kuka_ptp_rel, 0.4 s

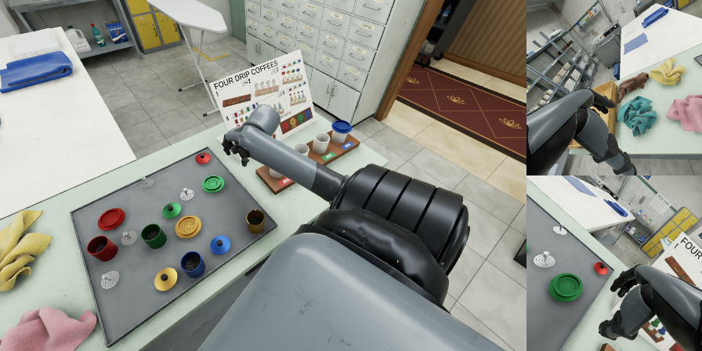R joints -11 40 5 116 28 -67 21, 498 -431 106, 2 0 -100, 98 -17 2, 57, tips 17 10 124, 27 84 125, 6 84 124, -13 40 67. L joints -13 64 40 131 67 -94 28, 429 466 364, 0 0 -100, -98 -19 0, 96, tips 17 13 122, 29 -106 123, 6 -107 125, -18 -107 121. Torso joints 770. Base. Head -52 50. Camera 97 -60 660, 39 -50 -77, -79 -62 0

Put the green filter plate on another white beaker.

R: PTP_REL {A1 7.17, A2 -3.42, A3 -10.57, A4 -3.53, A5 -6.18, A6 0.77, A7 2.12}
R: GRIP(57.0)
L: PTP_REL {A1 -0.03, A2 -0.04, A3 0.09, A4 0.11, A5 0.01, A6 -0.06, A7 0.03}
